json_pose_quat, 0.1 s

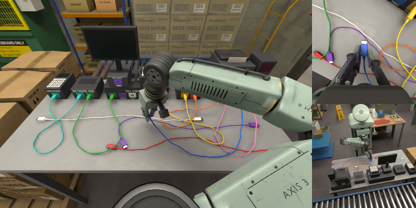R 592 29 82, 20 16 -97, 49 -87 -4, 16. Base. Head 0 45. Camera 237 0 496, 71 0 -71, 0 -100 0
{"arm": {"position": [0.592, 0.029, 0.082], "rotation": [0.052, -0.960, -0.249, -0.119], "gripper": 0.016}, "base": [0.000, 0.000, 0.000], "head": [0.000, 0.785]}

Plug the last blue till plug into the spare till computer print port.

{"arm": {"position": [0.625, 0.025, 0.081], "rotation": [0.026, -0.983, -0.129, -0.131], "gripper": 0.000}}
